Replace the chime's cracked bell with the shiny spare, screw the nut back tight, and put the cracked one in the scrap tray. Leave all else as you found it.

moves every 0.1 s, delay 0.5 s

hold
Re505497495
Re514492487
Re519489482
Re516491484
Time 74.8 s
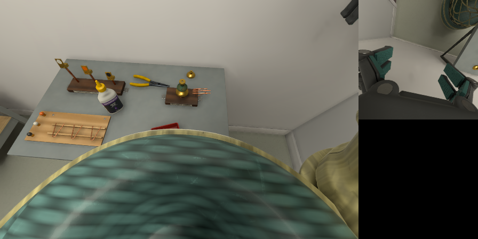C563 R626557351500600500400500507112e535454288

R499499500
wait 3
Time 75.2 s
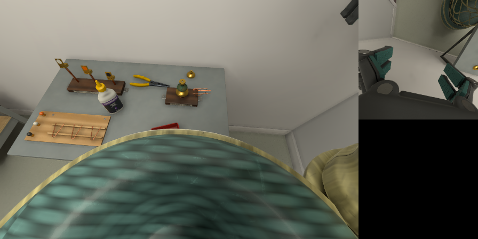C563 R626557351500600499400500507112e538453286

hold
B494500506
B483500518
B470499532
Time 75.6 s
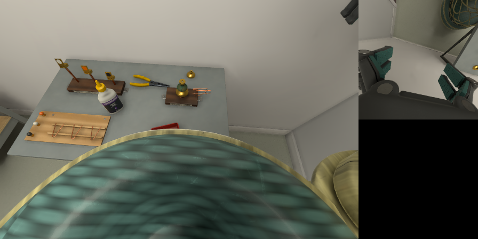C563 R626556351500600500400500507112e542450282

R498498498 B458498545
R498499500 B449498554
R499499500 B442497560
B438496565
B438496565
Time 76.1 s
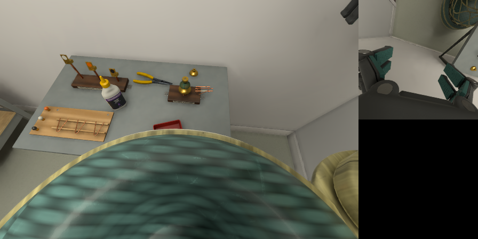C563 R626557351500600499400500507112e541450281

R499500500 B440497561
B445497555
B453498548
R500500501 B463498537
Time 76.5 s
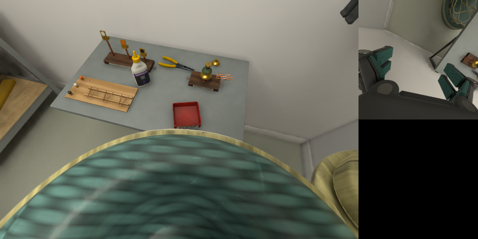C563 R626557352500600499400500507112e543451284

B476499524
R501501500 B489499510
R502501500
hold
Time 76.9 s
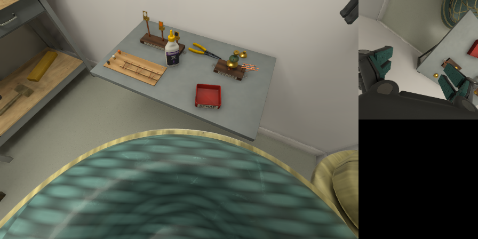C563 R626556352501600500400501507112e543451284

hold
hold
hold
hold
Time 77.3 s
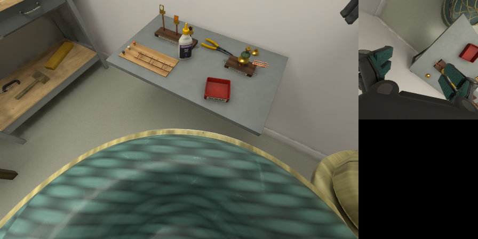C563 R626556351501600500400501507112e541451282

R500500500
hold
hold
R489501506500508500460 B500500500
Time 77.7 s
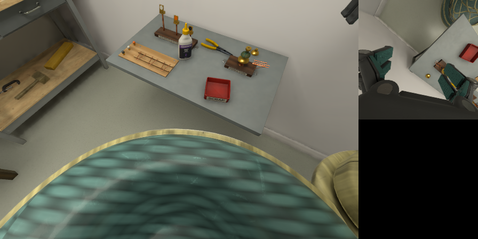C563 R626556351500600500400500507112e542450282

R477502512500516500460
R465503519500519500460e471509509
R458504523500520500460e481503498
R456505524500520500474e492497491
R455506524500519501500e498495490
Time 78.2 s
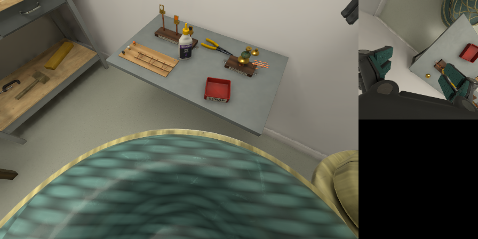C563 R626556351500600500400500507112e542450282

R454508525501519501500e501496492
R455511525501519501500e504497494
R456514524500519501500e500501501
R458519523500519501500e500503506
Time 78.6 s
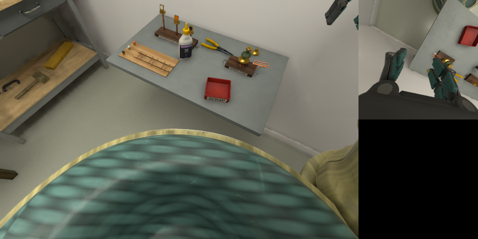C563 R613558359501600499406501533056e532453284

R460526522501520501500e504503509
R465532519501520501500e506504513
R474538514500519501500e513505517
R482542510500519501500e513507520
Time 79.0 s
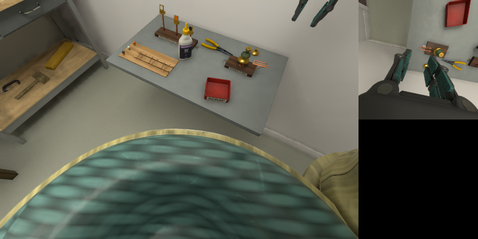C563 R594562369501600500419501559042e530452282

R490536506501519501500e507508518
R496526502501518500500e508505512
R498512500501511500500e508501505
R500504499e505500501
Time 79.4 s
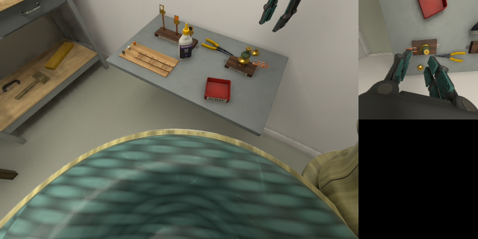C563 R577573378501600499440501580042e530454286

R500500500500501500500e502500500
Re501500500
hold
hold
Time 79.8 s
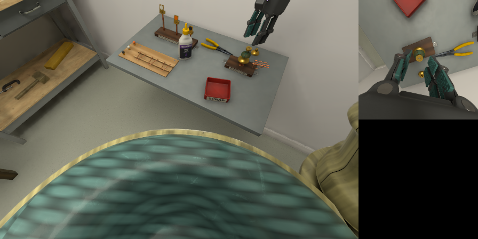C563 R572587381500600499461501592042e534457294

hold
R501511502500508500500
R502522504500516500500
R501525504500519500500e501510517
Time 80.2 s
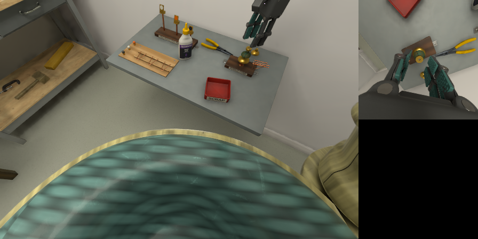C563 R572589381500600500468500595042e535457294

R500519502500518500500e505506512
R501509500500511500500
R500503500500504500500
hold
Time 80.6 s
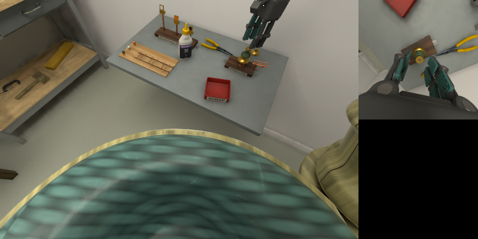C563 R572590382500600500472500596042e534458296

hold
hold
hold
hold
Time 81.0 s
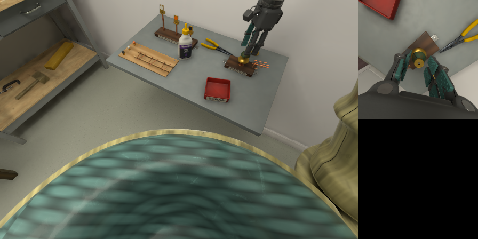C563 R572599383500600499496501600042e534461301

hold
R499500501500502500489
R499500501500506500500
R499500500500521500500e495502501
R499500500500536500500e499500500
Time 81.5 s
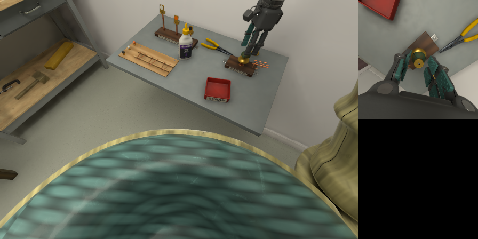C563 R572599382500600500497500600042e534461301

R500500500500542500500e501499500
R500500500500543500500e501499500
R500500500500543501500e501500500
R500499500500543501500e501500499
R500500500499544500500e501500499
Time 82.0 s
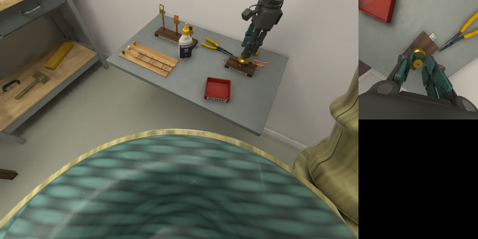C563 R572599383500600500511500599031e533462301

R500500500499544500500e500500500
R500500500500543500500e498500500
R500499499500543500500e496500500
R499499499500541500500e496501500
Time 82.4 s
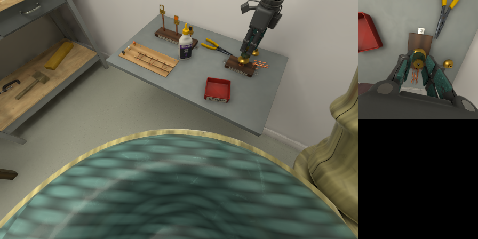C563 R572599383500600500568500573031e533462302

R499500500500526500500
hold
hold
R500499500500500500469
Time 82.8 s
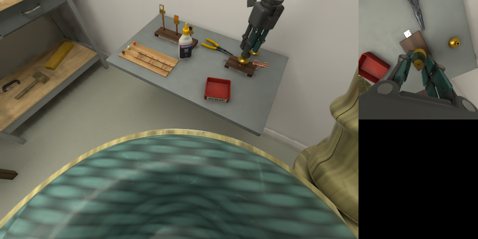C563 R572599383500600500599500517031e533462302

hold
R500500500
hold
R499500500500496500500
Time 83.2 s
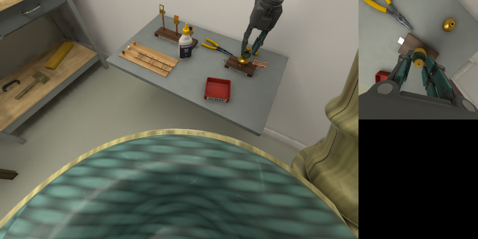C563 R572599383500600500597500478031e531462302

R499500500500477500500e524493496
R499500500500456500500
R499500499500446500500
R499500499500445500500e552491492
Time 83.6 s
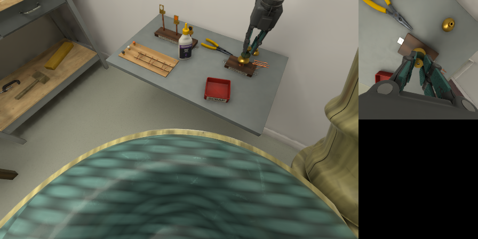C563 R572599383500600500597500477018e531462302

R499500499500445500500
R500499499501444501500
R500499500501445501500
R500499499500445501500e555502494
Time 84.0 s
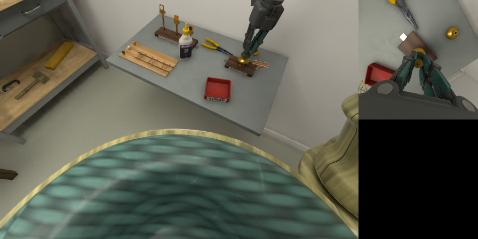C563 R572599383500600500599500510018e540460300

R500499500500445501500
R500499499501445501500e555507495
R500499499501445501500e555511495
R500499499501446500500e554514496
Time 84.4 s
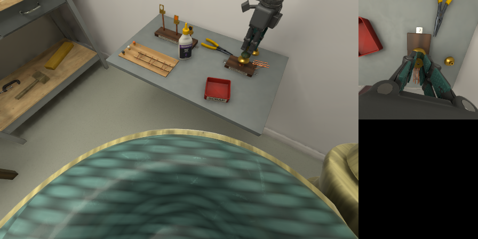C563 R572599383501600500568500573018e560457297

R501499499501446500500
R501499499500445501500
R501499499500445501500e549522498
R501499499500446500500e548524498
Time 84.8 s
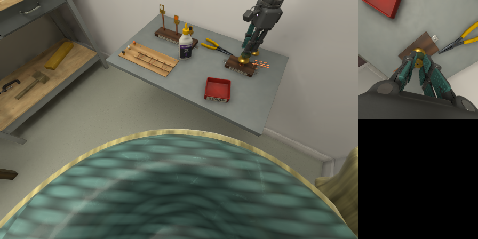C563 R572599383500600499482501598018e582459296

R501499499500446500500
R502499499500446500500
R502499499500446500500e539527499
R502499499500445500500
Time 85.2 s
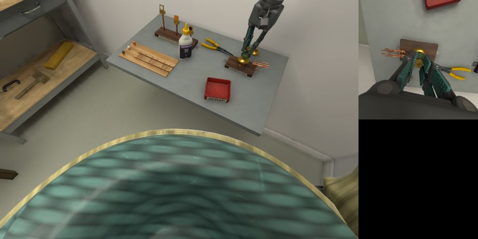C563 R572599383501600500415501553018e603466295

R502499499501445500500e534528500
R502499499501446500500
R503499499500446500500e527527501
R503499499500445500500
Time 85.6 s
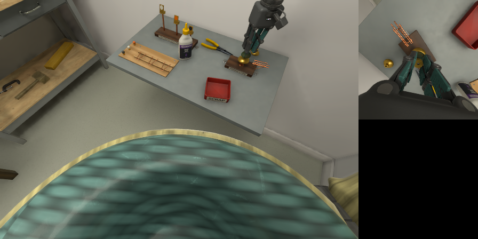C563 R572599383501600500401501485018e621476295

R503499499501445500500
R503499499501446500500e520524500
R503499498501445500500
R503499498501449500500e516521500
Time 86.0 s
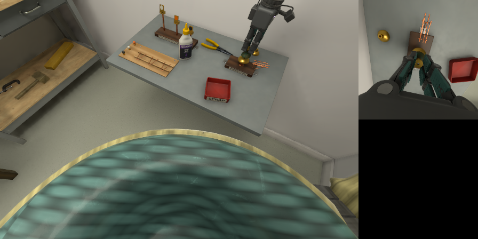C563 R571599383500600500453500412018e635488295

R503499498501468499500
hold
hold
hold
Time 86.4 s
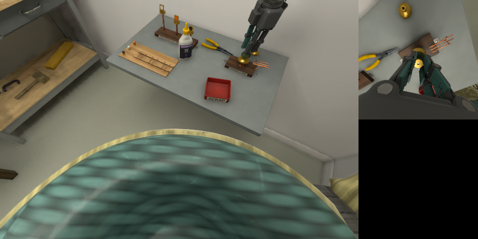C563 R571599383500600500523500403018e644498296

R502500499500502500510
R500500500500508500500
R499500500500526500500
R497500500500544499500e488483499
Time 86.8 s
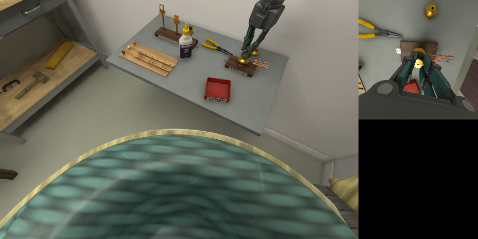C563 R571599383500600500574500432018e648504297

R498499500500553500500
R498500500499555500500
R499499500499555500500e480476499
R499499500500554500500
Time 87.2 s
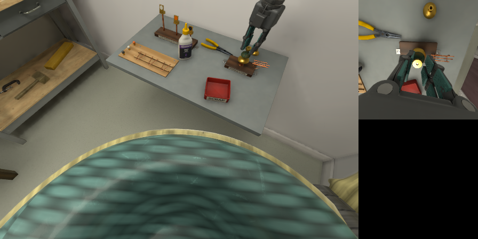C563 R571599383499600500570501429028e647503297

R500499499500554500500e478476497
R499499500500555500500
R499500500499555500500e471474499
R499499500499554500500
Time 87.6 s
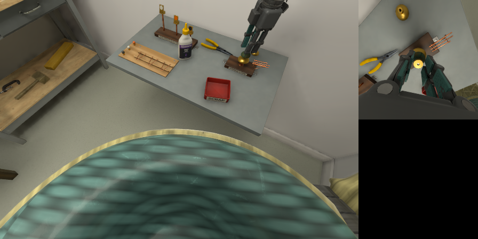C563 R571599383500600500505500400028e641495297

R499499500500554500500e467475499
R499500500500554500500
R499500500500554500500
R499500500500554500500e458477500
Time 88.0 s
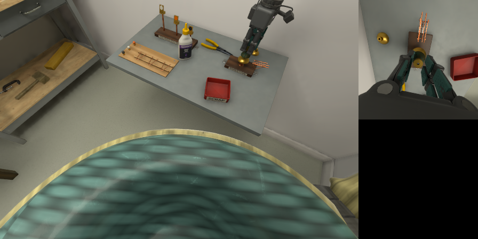C563 R571599383500600500431500428028e631484296

R499499500500554500500
R500499500499554501500
R499499500499554501500e454484502
R499500500500554500500
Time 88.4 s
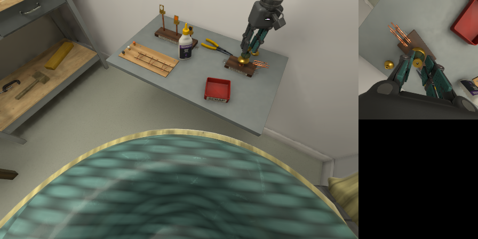C563 R571599383500600500400500491028e617473295

R499500500500554500500e452488503
R499500500499554500500
R500500500499554500500e452494504
R499500500500554500500
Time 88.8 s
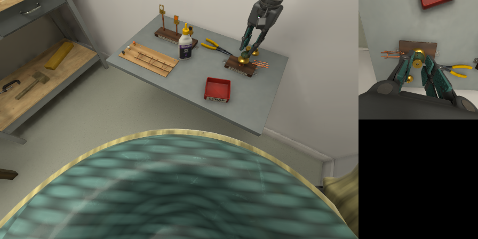C563 R571599383500600500433500574028e597464295

R499500500500554500500
R499500500500554500500e451501506
R499500500499554500500
R500500500499554500500
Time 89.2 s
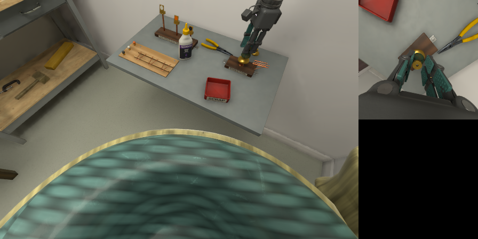C563 R571599383500600500508500600028e577458297

R499500500500554500500e452509507
R499500500500550500472
R499500499500530500500
R498500499500504500500
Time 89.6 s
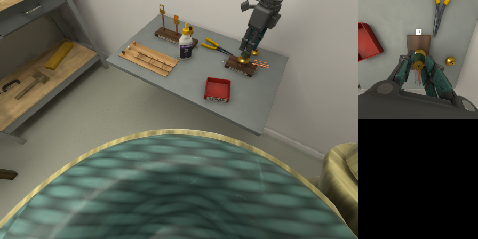C563 R571599383500600500578500562028e555458298

R496500500500476500500
R497500500500455500500e543490493
R496500501500445501500
R496500501500443501500
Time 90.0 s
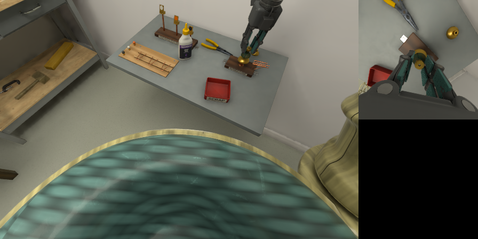C563 R571599383500600500600500496028e535461301

R496499501500444501500e556494493
R496499501500444501500e559497494
R496499501500443502500
R497499501500443502500
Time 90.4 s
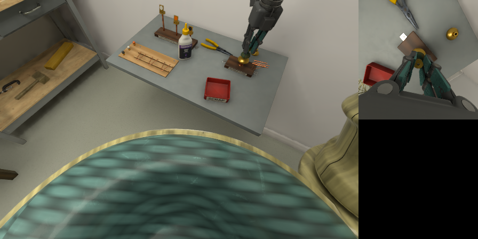C563 R572599383501600500599499512018e540460300

R497499501500443501500e557506495
R497499501500444501500
R497499501500444502500
R497499501500443501500e557516497
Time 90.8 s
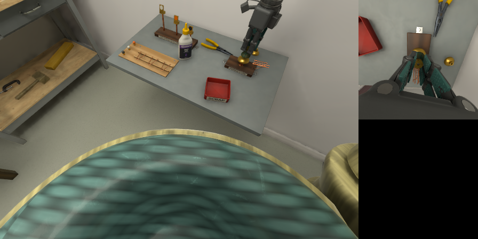C563 R572599383501600500567499574018e561457298

R497499501500443501500
R497499501500444501500
R498499501500444501500e552524500
R498499501500443501500
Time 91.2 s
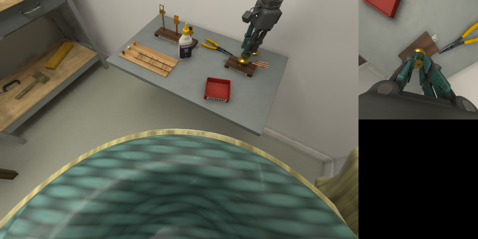C563 R572599383501600500482500598018e582459296

R498499501500443500500e547529501
R498499501500444500500
R498499501500444500500
R498499500500444500500e537529502
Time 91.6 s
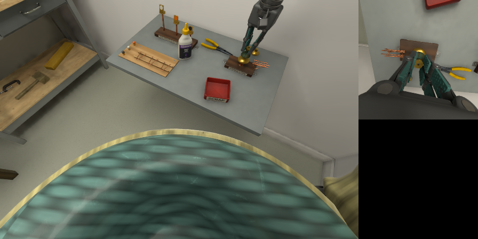C563 R571599383501600500416501554018e603466295

R499499500500444501500
R499499500501444501500
R499499500501444501500e528529501
R499499500501444501500
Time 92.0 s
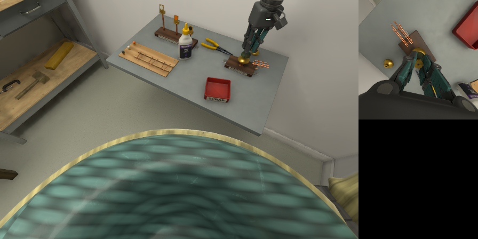C563 R571599383501600500401501485018e621476295

R499499500501444501500e523527502
R499499500501444501500
R500499500501444501500e519526502
R500499500501448501500
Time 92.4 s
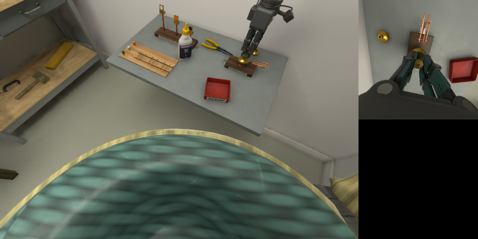C563 R571599383501600500452500412018e634488296

R500499500501467501500
hold
hold
hold
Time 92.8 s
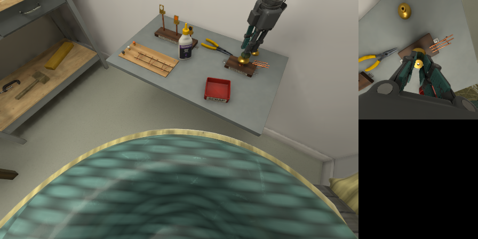C563 R571599383501600500522500402018e643498297

R500499500500502501510
R500499500500507501500e502501499
R500499500501525500500
R499500500500544500500e490485497
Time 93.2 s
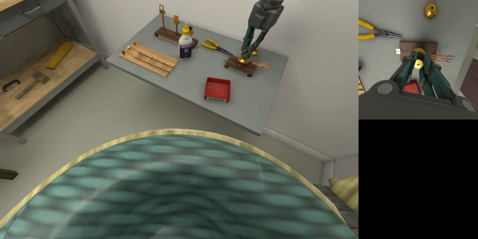C563 R571599383500600500573500432018e647503298

R498499500500552500500
R499499500500554500500e485479497
R500498500500555500500
R499499500500555500500e480477498
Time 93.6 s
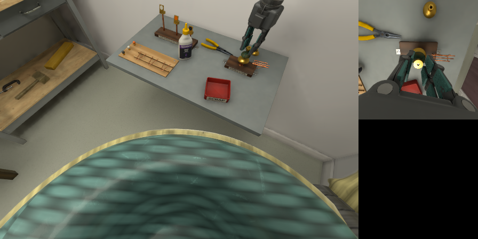C563 R571599383500600500570500428028e647503298

R499499500500554500500
R499500500500554500500
R499499500500554501500e472475499
R499499500499554501500
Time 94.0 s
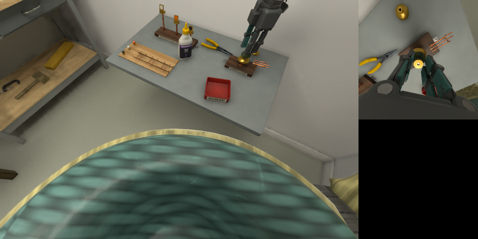C563 R571599383500600500505500400028e642495297

R500499500499554500500e468475499
R499499501500554500500
R499499500500555500500e461475500
R499500499499555500500
